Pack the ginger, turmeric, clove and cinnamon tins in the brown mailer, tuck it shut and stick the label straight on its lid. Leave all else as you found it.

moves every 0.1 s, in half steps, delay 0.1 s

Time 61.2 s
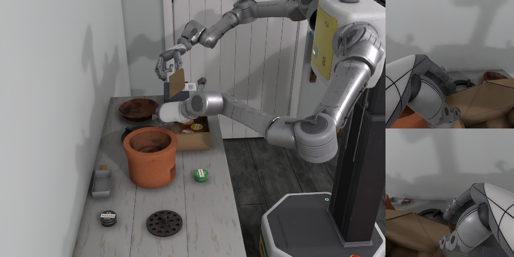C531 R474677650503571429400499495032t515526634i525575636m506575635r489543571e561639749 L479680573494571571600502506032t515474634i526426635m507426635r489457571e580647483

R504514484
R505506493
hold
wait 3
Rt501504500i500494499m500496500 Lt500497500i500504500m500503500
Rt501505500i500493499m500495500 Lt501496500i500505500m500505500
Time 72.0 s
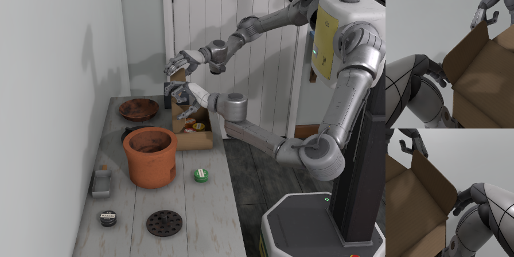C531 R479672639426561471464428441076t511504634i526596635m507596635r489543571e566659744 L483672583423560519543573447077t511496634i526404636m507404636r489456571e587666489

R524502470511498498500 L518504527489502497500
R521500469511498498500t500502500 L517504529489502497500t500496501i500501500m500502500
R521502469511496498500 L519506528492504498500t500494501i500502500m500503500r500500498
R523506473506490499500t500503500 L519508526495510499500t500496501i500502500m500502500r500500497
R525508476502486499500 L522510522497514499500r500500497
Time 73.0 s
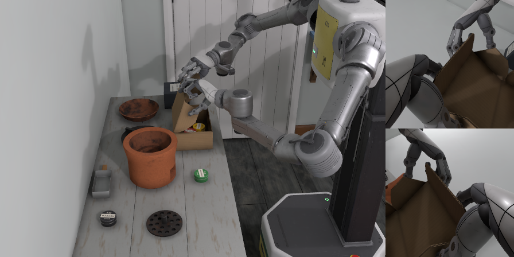C531 R492676629433564461476433430077t511503633i525597635m507596635r489543571e564657744 L494676594428564528533567434076t511496634i524402635m507406636r489456568e586664488

R519512496495482499500t501506501 L520516502506518499500t500496500r500500499
R512508497t501506501 L512512500504510500500t500497500m500499499
L506506499i501501500r500500501
R502500496500498500500i501498501 Lt500498500m500499500r500500502
hold
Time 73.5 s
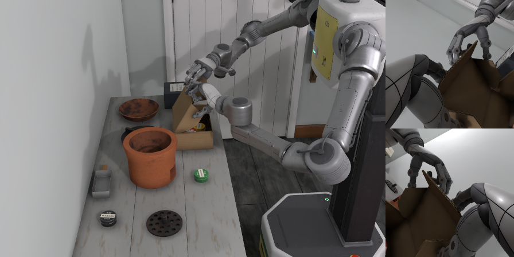C531 R496678628439563452484431430075t511505634i525597635m507596635r489543571e571665744 L498678596433562540525570433076t511496634i524403635m507406635r489456566e592671489

Lr500500502
R502502496 L502504499500502500500
R507506496500494500500 L506508499500508500500
R512512497500486500500 L512516497502514499500r500501501
R519520501499478498500 L519524496501522497500m500499500
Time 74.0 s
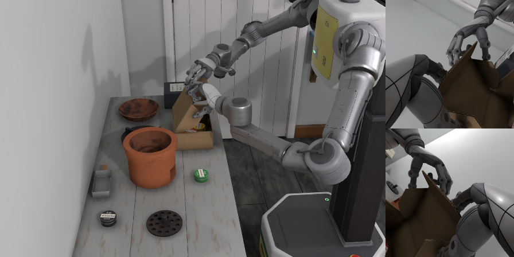C531 R497679628440563450486431430075t511506634i526597636m507596635r489543571e572666744 L499679596434562541523570432077t511497633i525403635m507406635r489456569e592671489

R523526503501472497500i501498499 L523530496501528497500
R522530506502468499500e535542489 L523534491499532498500r500500501
R519532510503468498500e526534489 L522534490497532499500e489506509
R514528517503474498500e518518499 L516528488496526498500
R509520520504482500500i500498500e512504505 L513520486496518498500
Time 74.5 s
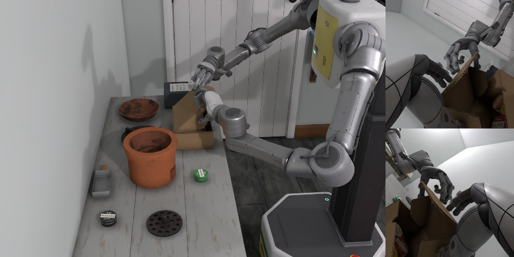C531 R503686630457564437504431427073t511507634i526597635m507596635r489543571e578675742 L505686595448564557505569427078t511497633i525402635m507405635r489457570e595674490

R504510511503490501500t500503500 L506496483499510498500
R504504502t500502500i499498500 L504474479t500499500
Rt500501500i499498501 L502464480498496497500m500499500r500500501
L501466486495488491500
Rt500501500 L498472497493480483500
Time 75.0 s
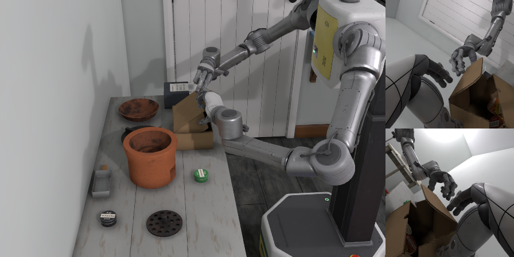C531 R504687632461565435509432427073t512507634i526597635m507596635r489543571e578674742 L506683592452566558503567426075t511495634i525404635m507405635r489457571e595669486

Rt500501500 L497476502491474480500m500499500
Rt500499500 L496480505488472479500
Ri500497500 L496480505490472478500
L495480503490472478500
L495482503489472476500
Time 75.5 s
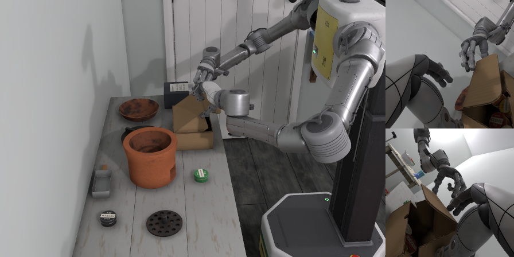C531 R504687632461565435509432427074t511506634i525597635m507596635r489543571e578674742 L505676592454580539534556425075t511495634i525404635m507403635r489457571e579633479

Rt500499500 L496486505489472476500
L495488507488470479500
R501502497 L495490512488470479500
L497492515488470479500
L498496520488470479500
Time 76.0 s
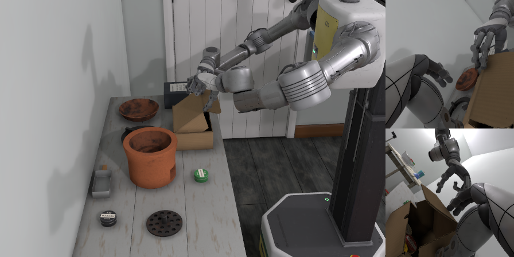C531 R504687632461565435509432427075t511506634i525597635m507596635r489543571e578674742 L503673594462590522561542433075t511495634i525404635m507403635r489457571e567609486

L500498523489468481500e428438583
L502502527488468484500e429446589
L504504528488468484500e432456595
Ri500496500 L505506529489468485500e436464597
L507506533489466485500
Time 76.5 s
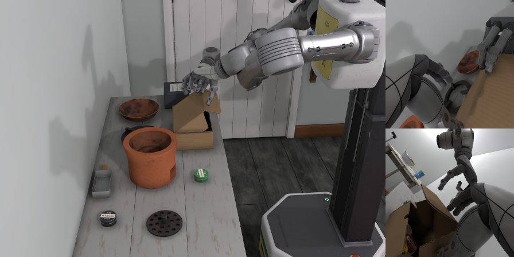C531 R504687633461565435509432427075t511506634i526597635m507596635r489543571e578674742 L503673599477597502586521454075t511495634i525404635m507403635r489457571e551593506

L507508533491466484500
L508508534492468486500
L510510533490468487500
Ri500496501 L510512533490466487500e457482610
L508512534492466486500e464484613
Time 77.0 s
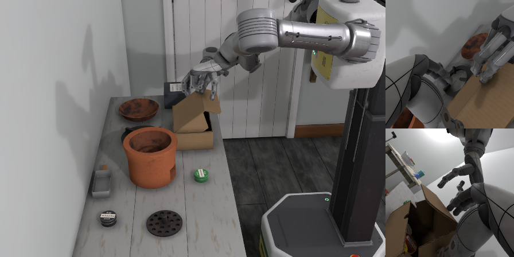C531 R504687632461565435509432427075t511505634i526597635m507596635r489543571e578674742 L505674606490599489598508480075t511495634i525404635m507403635r489457571e543588523

L507510533492468486500
L507508524494476490500
L506508515494484494500
L506504506498492497500
hold
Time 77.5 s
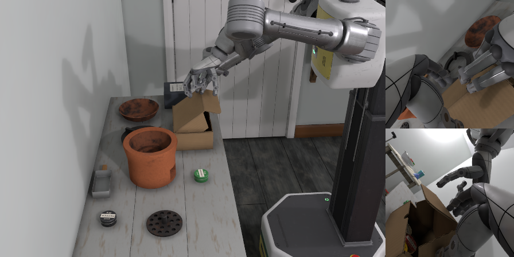C531 R504687633461565435509432427075t511505634i526597636m507596635r489543571e578674742 L507677613504598482600497505075t511495634i525404635m507403635r489457571e537586540

L501502497500500500500
L501502497
Rt500497500i499499500m500503500 Lt500497500i500502500m500502500
Rt499494500i499503500m500506500 L505510497499500503500t501494500i500506500m500505500
Rt499491500i499508500m500509500 L508520493
